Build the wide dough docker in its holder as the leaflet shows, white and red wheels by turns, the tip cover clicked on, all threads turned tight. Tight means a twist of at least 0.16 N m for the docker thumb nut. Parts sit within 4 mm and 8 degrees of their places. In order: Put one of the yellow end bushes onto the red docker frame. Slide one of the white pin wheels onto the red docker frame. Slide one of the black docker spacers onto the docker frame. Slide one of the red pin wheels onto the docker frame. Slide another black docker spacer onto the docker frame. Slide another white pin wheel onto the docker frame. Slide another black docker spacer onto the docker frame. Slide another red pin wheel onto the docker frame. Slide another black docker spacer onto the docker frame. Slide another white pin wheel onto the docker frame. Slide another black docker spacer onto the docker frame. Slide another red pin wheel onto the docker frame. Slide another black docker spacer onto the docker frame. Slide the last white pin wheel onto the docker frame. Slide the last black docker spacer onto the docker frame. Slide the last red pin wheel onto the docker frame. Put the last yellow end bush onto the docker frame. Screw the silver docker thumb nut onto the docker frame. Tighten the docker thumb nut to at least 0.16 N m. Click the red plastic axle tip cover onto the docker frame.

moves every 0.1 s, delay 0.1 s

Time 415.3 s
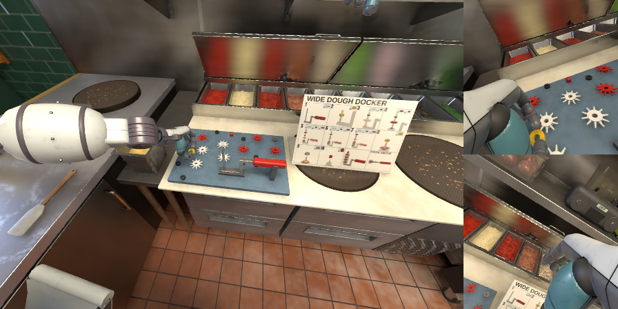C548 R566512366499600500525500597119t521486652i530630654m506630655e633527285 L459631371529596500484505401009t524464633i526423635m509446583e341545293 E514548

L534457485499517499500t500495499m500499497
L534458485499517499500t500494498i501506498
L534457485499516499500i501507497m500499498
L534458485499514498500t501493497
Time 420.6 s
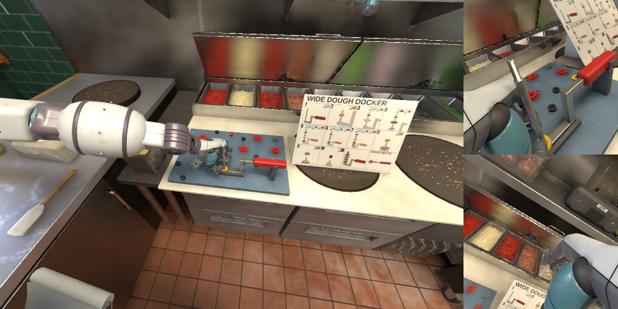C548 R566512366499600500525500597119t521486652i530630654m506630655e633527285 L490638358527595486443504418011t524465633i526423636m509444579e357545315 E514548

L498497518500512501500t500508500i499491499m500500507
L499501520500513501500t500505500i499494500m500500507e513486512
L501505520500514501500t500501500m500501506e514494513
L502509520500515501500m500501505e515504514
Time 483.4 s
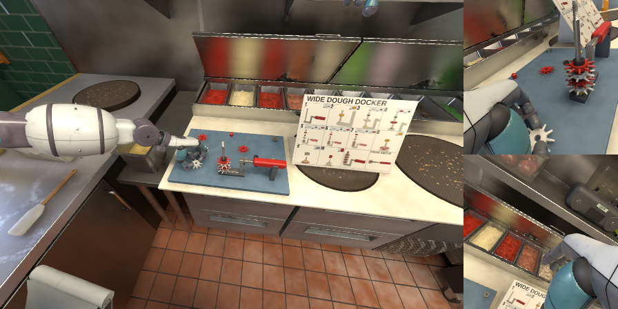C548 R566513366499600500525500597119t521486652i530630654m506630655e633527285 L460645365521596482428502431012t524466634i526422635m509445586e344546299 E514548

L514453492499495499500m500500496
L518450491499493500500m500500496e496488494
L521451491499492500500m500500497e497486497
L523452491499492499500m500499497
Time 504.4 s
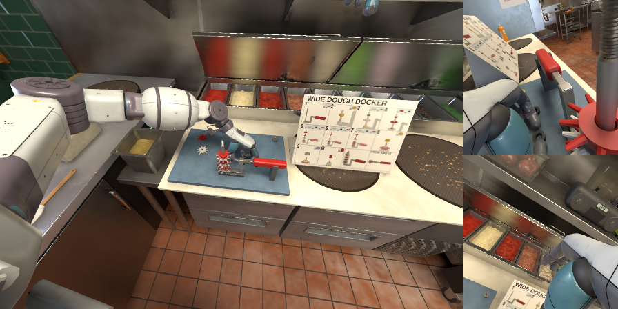C548 R566512366499600500525500597119t521486652i530630654m506630655e633527285 L511647367501596472401504509011t524464634i526421636m509446593e392558339 E514548

Li501506500
Lt500498500i501506500
Lt500497500i500501500
Lt500499498i500502498
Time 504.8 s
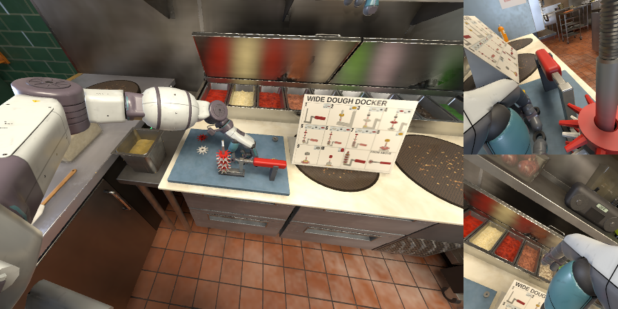C548 R566512366499600500525500597119t521486652i530630654m506630655e633527285 L512647367501596472401504509006t524463634i527426636m509446593e392558339 E514548

Lt500498498i500503498m500500497
Li501504498m500501496
L500498500500499500500t501495499i501506498m500500496
L500486500500497500500t501496499i501505499m500500496
L500472500499495500500m500500496e491482497
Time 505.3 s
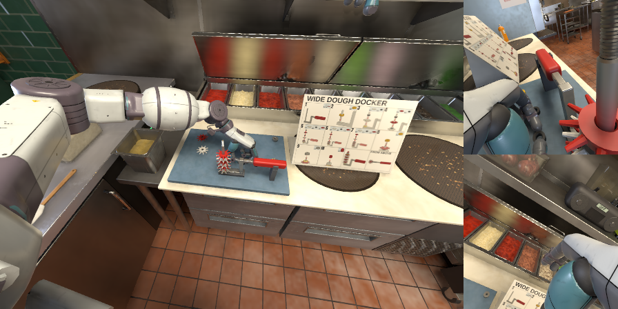C548 R566512366499600500525500597119t521486652i530630654m506630655e633527285 L512647367502596472400504509006t524463633i527427636m509446589e392557339 E514548

L500462501499490500500m500500496e486474495
L499461501499484500500m500500496e481472492
L498464501499482500500t500495498i500504497m500500497e480472490
L499466502500482499500t500494498i500505497m500499497e482471490
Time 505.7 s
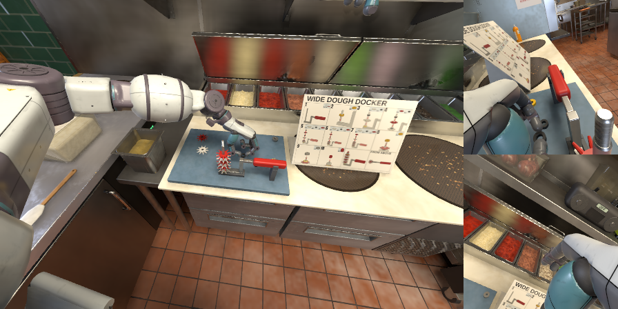C548 R566512366499600500525500597119t521486652i530630654m506630655e633527285 L512634367506596472400504494006t524463634i527427636m509446584e386548337 E514548

L499467504500481499500i501506497m500499497
L498469503499481500500t501493497
L497467503499482500500t501492497i501507496m500499498
L495468501499482500500t501491497i501508496e489463488
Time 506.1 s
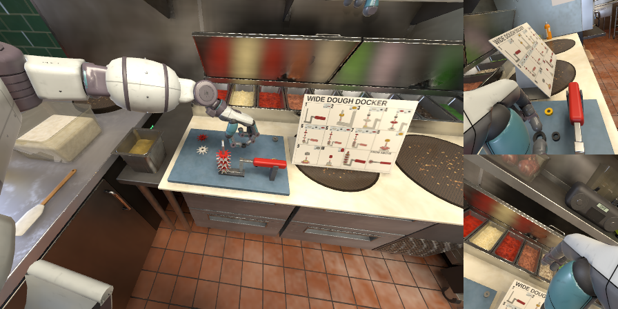C548 R566512366499600500525500597119t521486652i530630654m506630655e633527285 L511619369514596474406505467007t524463634i527427636m509445580e379535333 E514548

L492470497499481500500e487462485
L489471493500481500500
L485474489500482500500i502508496e478482479
L482476487499482500500e473495477
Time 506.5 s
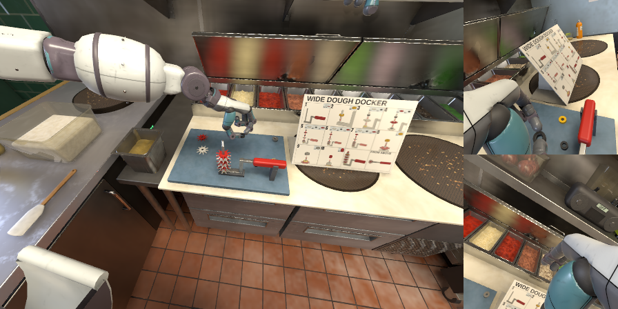C548 R566512366499600500525500597119t521486652i530630654m506630655e633527285 L508606368521595478419505442007t524463634i527427636m509444579e373521327 E514548

L479479486499481500500e473498476
L478482484499481500500
L476488481499483500500
L475496479499485501500
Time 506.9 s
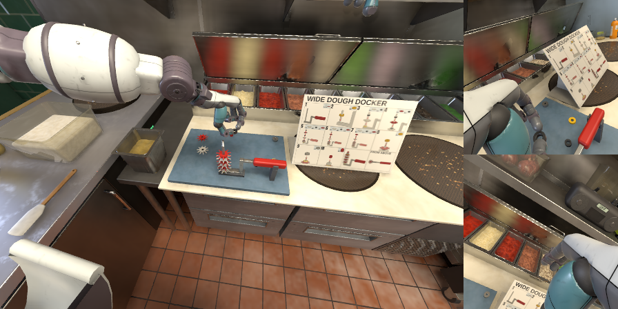C548 R566512366499600500525500597119t521486652i530630654m506630655e633527285 L500597363527595484437505422007t524462634i528427636m509444579e362520317 E514548

L478506482500490501500
L484513487500495500500
L492512493t502493496i501507496
Lt502495498i500505498
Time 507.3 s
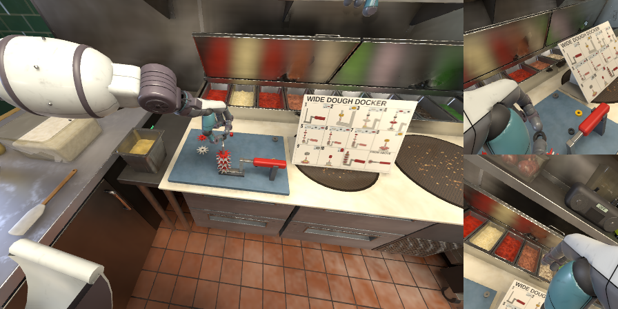C548 R566512366499600500525500597119t521486652i530630654m506630655e633527285 L491599356529595488450505413007t523462634i528427636m509444579e353525308 E514548

L501501500499500501500t502496498i500504498
Lt501496498m500501501
hold
Lm500500502
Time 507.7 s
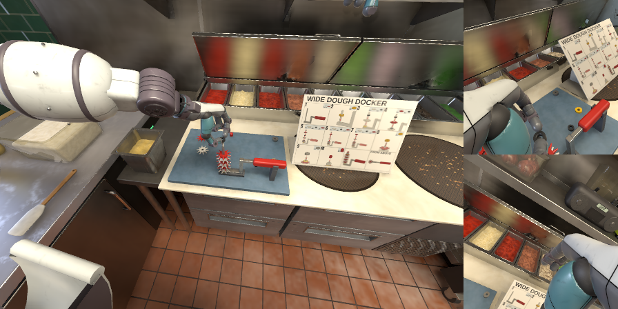C548 R566513366499600500525500597119t521486652i530630654m506630655e633527285 L491600355529595488451504413007t525463634i527427636m509444579e352526308 E514548

L499501502
L500502503
L501504504
L502506503
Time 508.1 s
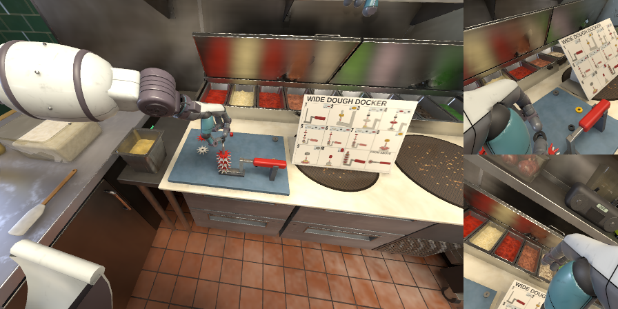C548 R566513366499600500525500597119t521486652i530630654m506630655e633527285 L491600355529595488451504413007t525463634i527427636m509444581e353526308 E514548

L501510501e502500503
L500514500501500500500e502502503
L499523500e502508504
L499531500e503513506
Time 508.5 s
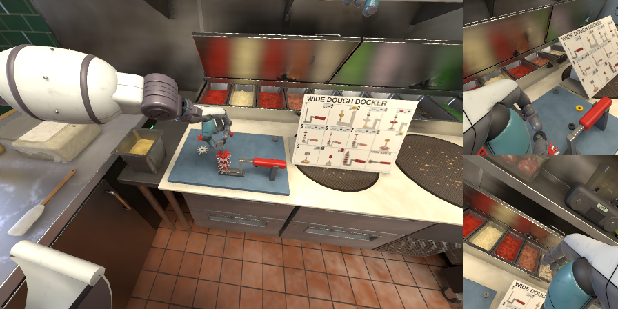C548 R566512366499600500525500597119t521486652i530630654m506630655e633527285 L491604356529595488450504413007t525463634i527427636m509444581e353526309 E514548

L500531500e505513507
L500525500e503511505
L500512500t500495498i501505497m500500499
Lt500496499i501504498
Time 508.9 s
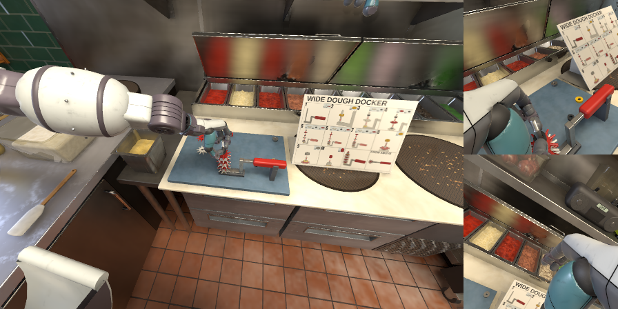C548 R566512366499600500525500597119t521486652i530630654m506630655e633527285 L491616356529595488450504413007t525463634i527427636m509444581e355531312 E514548

hold
L500500500m500501500
L500501500t500497499
Lt500499499i500501499m500500501
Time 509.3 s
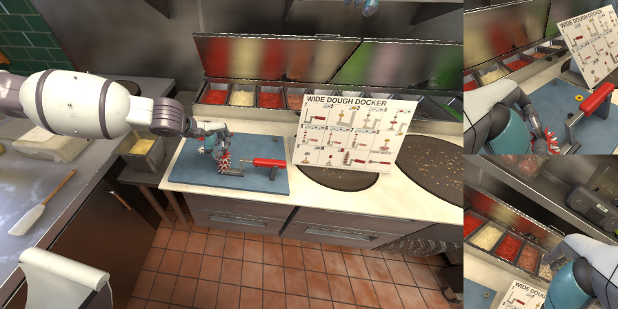C548 R566512366499600500525500597119t521486652i530630654m506630655e633527285 L491617356529595488450504413007t525463634i527427636m509444580e355532312 E514548

L499500501t500501500i500499500m500499500
L495495506
L490491512t500502500i500499500e493501492
L482497521500502500500t500503500i499494500m500501505e492507490
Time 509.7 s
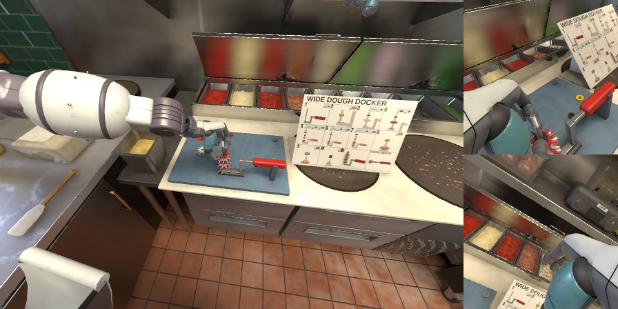C548 R566513366499600500525500597119t521486652i530630654m506630655e633527285 L490617356529595488450504413007t524463634i527427636m509444580e354531311 E514548

L476509527500504501500t500506500i499491499m500502508e493505492
L474522531500506501500t500508500i499489499m500501509e496509496
L475530533500507501500t500507501i499491500m500500507e497512499
L475535532500507501500t500503500i499495500e501511503
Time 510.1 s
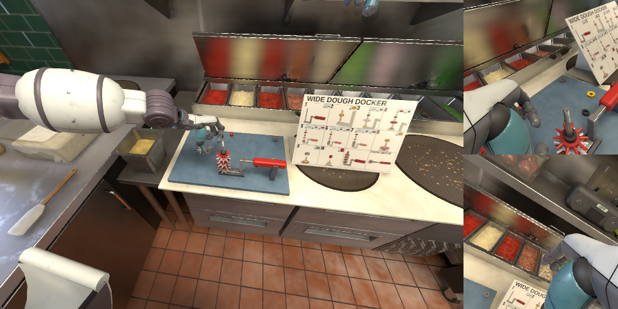C548 R566512366499600500525500597119t521486652i530630654m506630655e633527285 L481620367527595487446504416018t525470634i526417635m509446588e352534308 E514548

L475536531501508501500t500500499m500500502e502515504
L476536529501508501500t500499499
L476536528501507501500m500500501
L481530523501504501500
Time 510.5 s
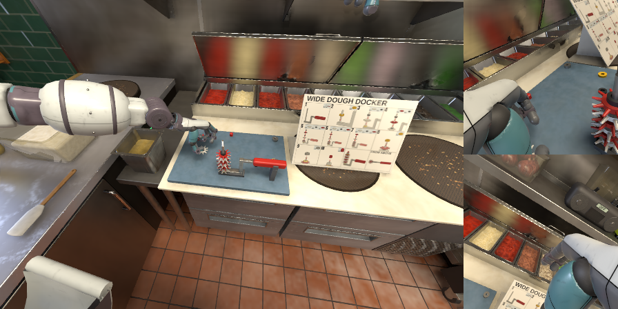C548 R566512366499600500525500597119t521486652i530630654m506630655e633527285 L471635380524596483436502423023t524472633i525412635m509446592e353540310 E514548

L486525516
L493514508
L498504503501500500500
hold
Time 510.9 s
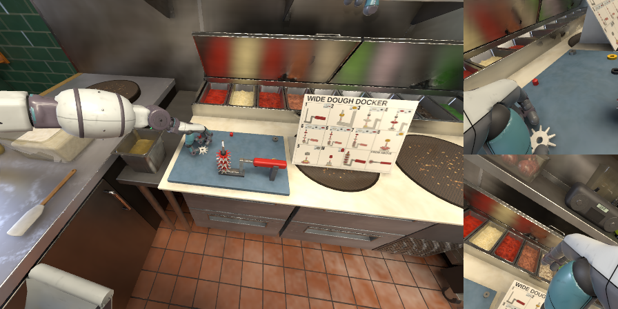C548 R566512366499600500525500597119t521486652i530630654m506630655e633527285 L464645387522596483433502426022t524472633i525412635m509446593e355544312 E514548

hold
L499504499t500499500i500502500
L499507499t500495500i501505500
L499506500
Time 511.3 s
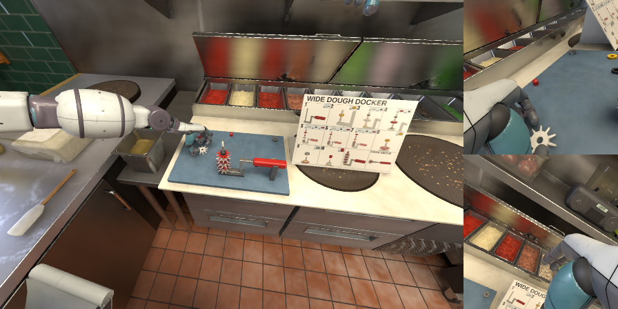C548 R566512366499600500525500597119t521486652i530630654m506630655e633527285 L464646387522596484433503426022t524471633i525413635m509446593e355544313 E514548

Li501505500
Li500505500
Lt500498500i500505500
Lt499498500i500505500
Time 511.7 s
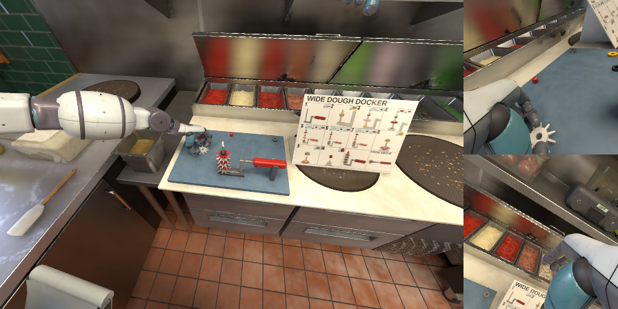C548 R566512366499600500525500597119t521486652i530630654m506630655e633527285 L464647387522596484433503426014t525467633i526419635m509446593e355545313 E514548

Lt500501500i500501500
Lt500498499i501503498m500500499
Lt500495498i501506497m500501496
L500501499t500493498i501507497
L501499499m500500496
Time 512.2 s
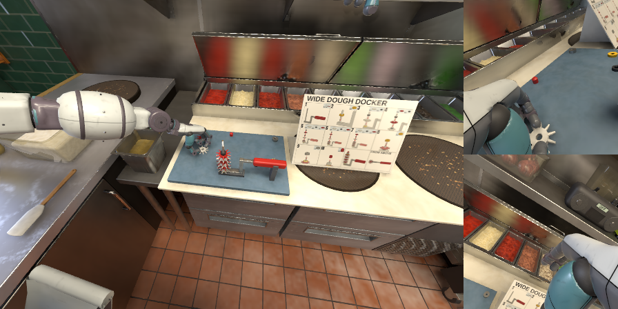C548 R566512366499600500525500597119t521486652i530630654m506630655e633527285 L464647387522596484433503426013t524466633i526420635m509446591e355545313 E514548

L504488495t501492497i502509496m500500496
L508474490m500500496e496487495
L513460484500499500500m500500496
L517454479499497500500
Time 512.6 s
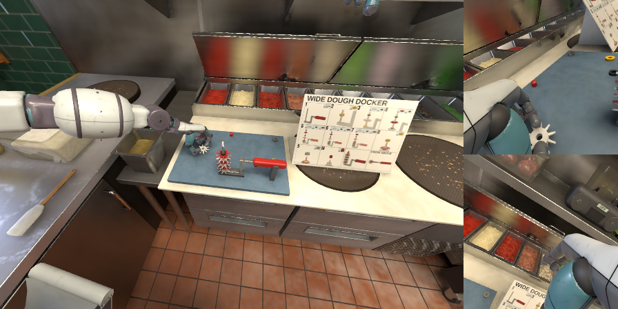C548 R566512366499600500525500597119t521486652i530630654m506630655e633527285 L466642385522596484433503426013t524466634i526420636m509446586e354542311 E514548

L518454476499495500500m500500496
L519453477499494499500e493486490
L519453477499493499500e494486491
L519453476499493499500m500499498e496488493
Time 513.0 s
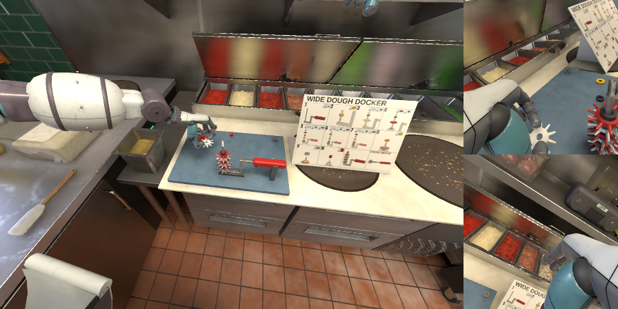C548 R566512366499600500525500597119t521486652i530630654m506630655e633527285 L473622376524596485439503421013t525466634i527420636m509446581e350536307 E514548

L520455475499493499500e497489495
L521457474499494499500
L523464472499495499500
L523477471499497500500
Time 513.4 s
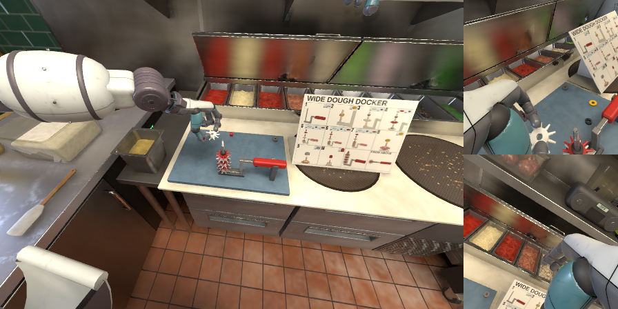C548 R566512366499600500525500597119t521486652i530630654m506630655e633527285 L482602365527595487448503415013t525466634i527420636m509445579e349531304 E514548

L519494476499499500500
L514506482
L508508490
hold
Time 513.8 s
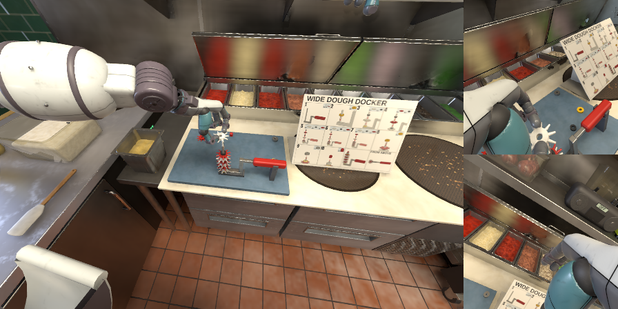C548 R566512366499600500525500597119t521486652i530630654m506630655e633527285 L490598355528595487450503413013t525466634i527420636m509445579e351530307 E514548

hold
hold
hold
hold
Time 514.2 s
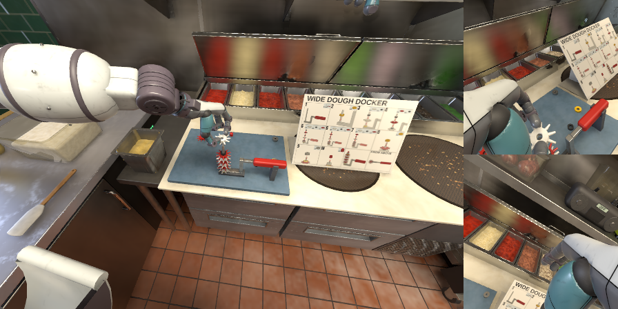C548 R566512366499600500525500597119t521486652i530630654m506630655e633527285 L491599354528595487450503413013t525466634i527420636m509445579e351530308 E514548

L500503502
L500506503
L500506503
L501506503
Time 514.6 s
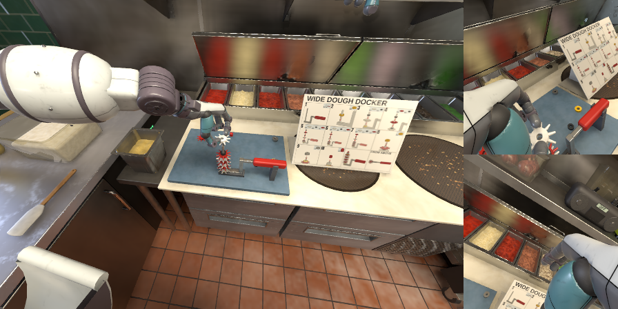C548 R566512366499600500525500597119t521486652i530630654m506630655e633527285 L490600355528595487450502414013t525466634i527420636m509445579e351530308 E514548

L501509502e503499503
L500514500
L500521499
L500528499
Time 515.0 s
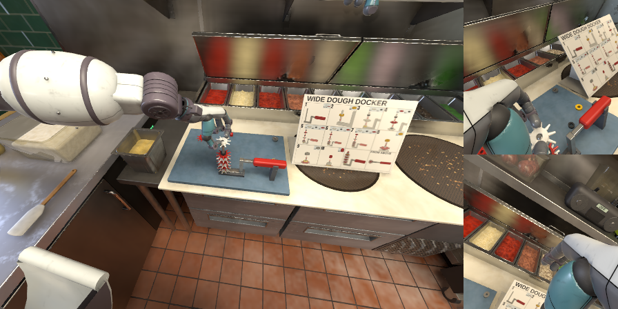C548 R566512366499600500525500597119t521486652i530630654m506630655e633527285 L491603356528595487450503414013t525466634i527420636m509445579e352531309 E514548

L500526500
L499520501
L499511500
hold
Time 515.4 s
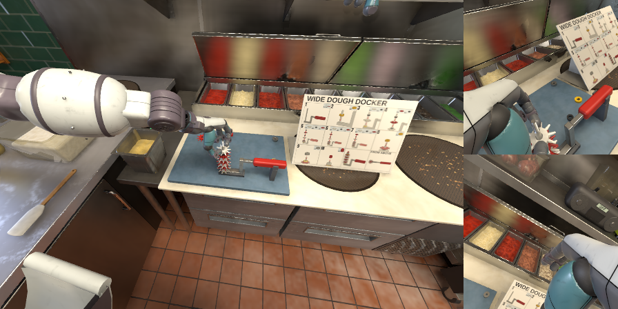C548 R566512366499600500525500597119t521486652i530630654m506630655e633527285 L491614355528595486450502414013t525466634i527420636m509445579e353535310 E514548

hold
hold
L500501500t500494498i500506498m500499499
L500499500t500498499i500502499m500499500
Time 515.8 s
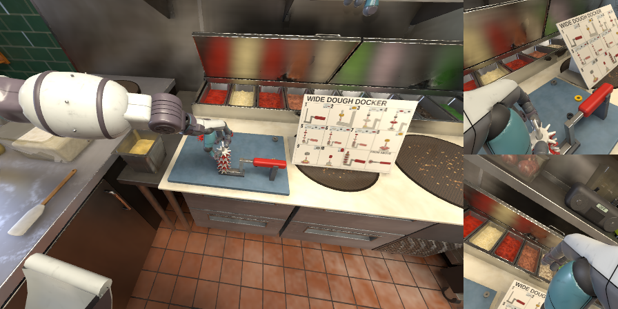C548 R566512366499600500525500597119t521486652i530630654m506630655e633527285 L491615355528595487450503414013t525466634i527420636m509445579e353536311 E514548

L501486500500502500500t500501500i500499500m500501500e500491499
L502471499500505500500m500501501e499484497
L506463497500509500500t500502500i500499500e501481498
L509465494500513500500t500503500i500496500m500501505e503482500
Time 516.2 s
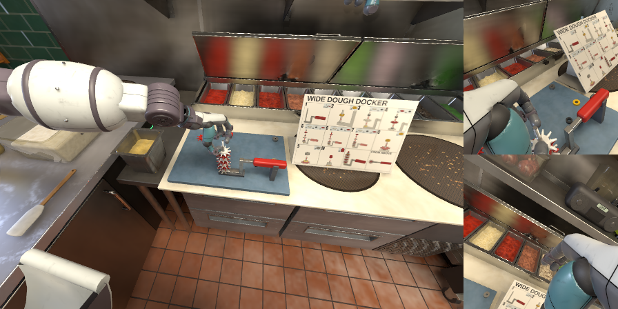C548 R566512366499600500525500597119t521486652i530630654m506630655e633527285 L491607355527595485446503416014t525467634i526420636m509445579e353532310 E514548

L513474494501514500500t500501500m500500507
L515486496500513500500i499497500m500500508
L519494499500513500500m500500508
L523498502500514500500
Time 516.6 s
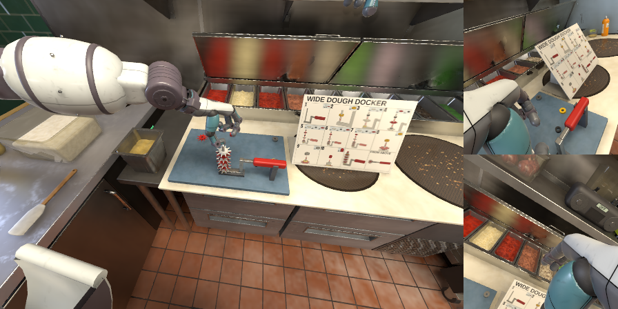C548 R566513366499600500525500597119t521486652i530630654m506630655e633527285 L496599353524595482432503427017t525469634i526416636m509446586e356527312 E514548

L525505506500515500500m500500504
L526510508500517499500
L525516510500518499500e528505526
L523520511500518499500
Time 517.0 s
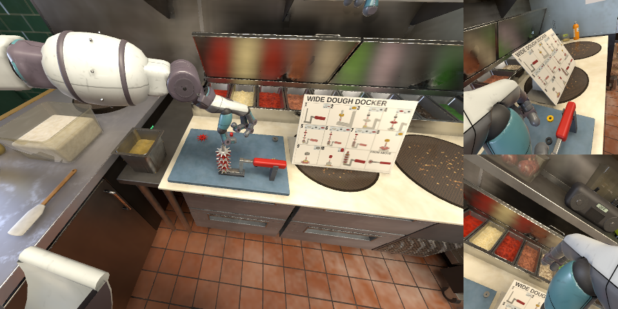C548 R566512366499600500525500597119t521486652i530630654m506630655e633527285 L507601355519595476416503447017t525468634i525416636m509446593e365526321 E514548

L522523511501519499500
L521525511501519499500
L519525511501519499500
L518526510501519500500
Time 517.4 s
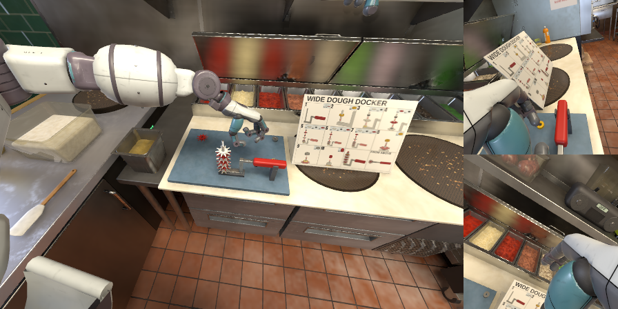C548 R566512366499600500525500597119t521486652i530630654m506630655e633527285 L516611359512595473404504472017t525468634i525416636m509446593e378533332 E514548

L517527509501519500500e531525519
L515529508501519499500e531525517
L513530506501519499500
L510532505501519500500
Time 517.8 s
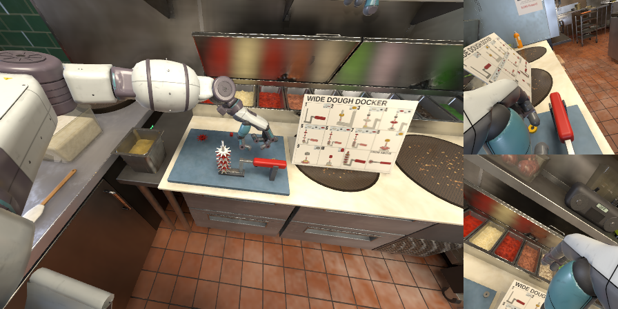C548 R566512366499600500525500597119t521486652i530630654m506630655e633527285 L522622363504596471400505500017t525468634i525416636m509446593e391544340 E514548

L508537504501518500500
L507542504501517500500e531527509
L505540502501512500500e525522507
L504531501501507500500e516516503
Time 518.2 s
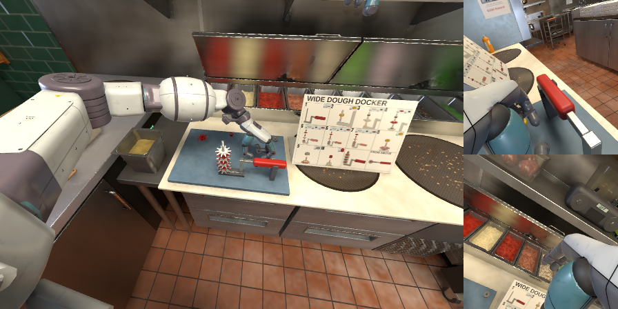C548 R566512366499600500525500597119t521486652i530630654m506630655e633527285 L525637364498596472403505524017t525468634i525416636m509446593e404557344 E514548

L501520500
hold
hold
hold
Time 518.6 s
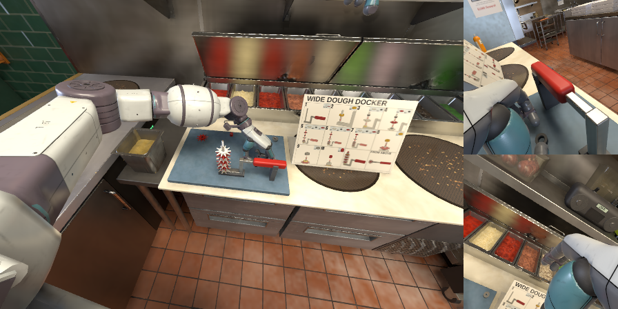C548 R566512366499600500525500597119t521486652i530630654m506630655e633527285 L526645365496596473405505530017t525468634i525416636m509446593e408562345 E514548

hold
hold
L500505500t499496500i500504500
L500508499t500495500i501505500
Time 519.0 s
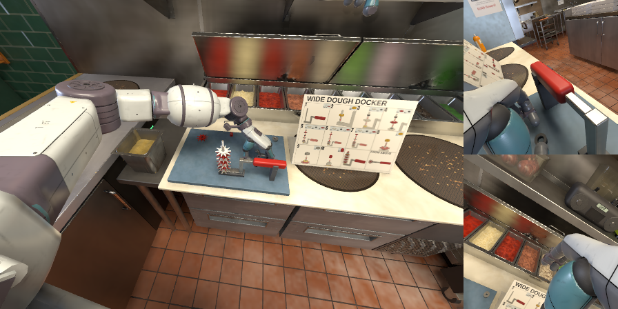C548 R566512366499600500525500597119t521486652i530630654m506630655e633527285 L526645364496596473405504530017t525468634i525416636m509446593e408562345 E514548

L500507499t500496500i501505500
Li501505500
Lt500499500i501505500
Lt499498500i500505500
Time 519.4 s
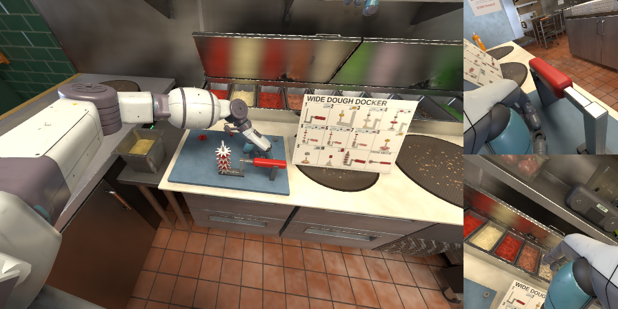C548 R566512366499600500525500597119t521486652i530630654m506630655e633527285 L526648364496596473405504530009t524463634i527423636m509446593e408563345 E514548

Lt499497500i500505500
Lt500497500i500505500
Lt500500499i500501499
Lt501497497i501504497m500500498
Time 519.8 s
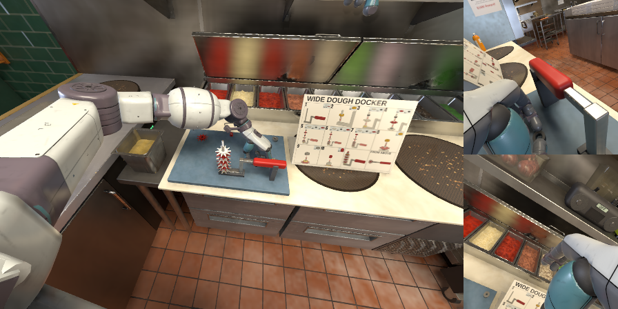C548 R566512366499600500525500597119t521486652i530630654m506630655e633527285 L526648364496596473405504530005t524462634i527427636m509446593e408563345 E514548

Lm500501496
L500498500t501494498i501505498
L499484500499497500500i501506498m500500496
L498470500499493500500m500500496e487480499
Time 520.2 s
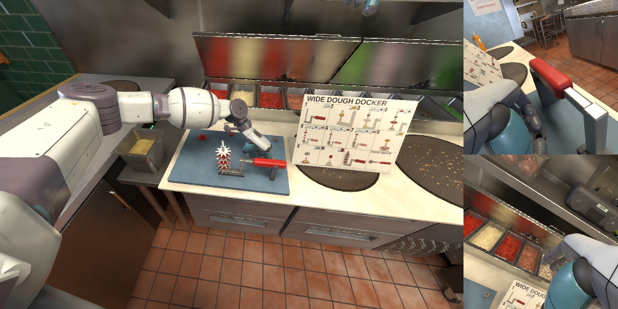C548 R566512366499600500525500597119t521486652i530630654m506630655e633527285 L526647364496596473405504529005t524462633i527427635m509447589e408563345 E514548

L495463499500488500500t500493498i501507497m500500496
L493465498500483500500t500492497i501508496m500500496
L491468497499481500500t501491497m500500496
L491471498499481500500e471474489
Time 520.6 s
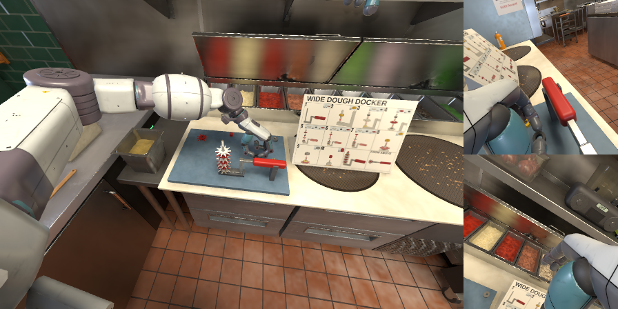C548 R566512366499600500525500597119t521486652i530630654m506630655e633527285 L524632364501596472401504510005t524462634i527427636m509446584e400554343 E514548

L490473497499481500500i502509496m500499497e472472488
L489474496499480500500e472472486
L487474496499480499500e472471484
L485475495499481499500m500499498
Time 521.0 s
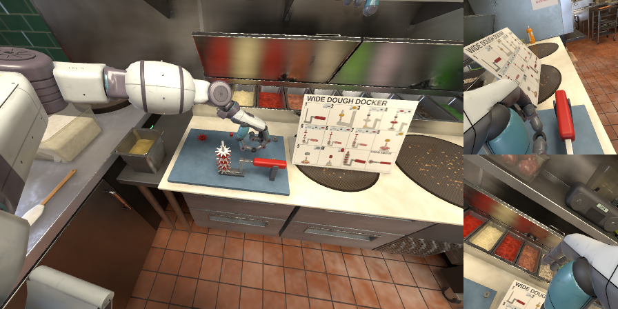C548 R566512366499600500525500597119t521486652i530630654m506630655e633527285 L520621363510596473402504481005t524462634i527428636m509445580e388542338 E514548

L483476495499481500500
L482477494500481500500
L482477495500481500500
L482478494499481500500
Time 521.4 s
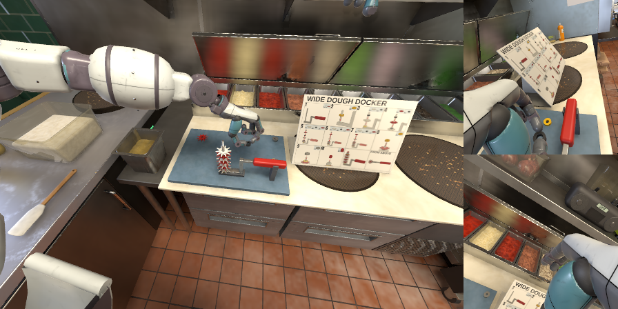C548 R566513366499600500525500597119t521486652i530630654m506630655e633527285 L513610361518595476411505454006t524462634i527428636m509445579e377530331 E514548

L481479494499480500500e478479479
L480480494499480501500
L479481494499481501500
L478482493499481501500
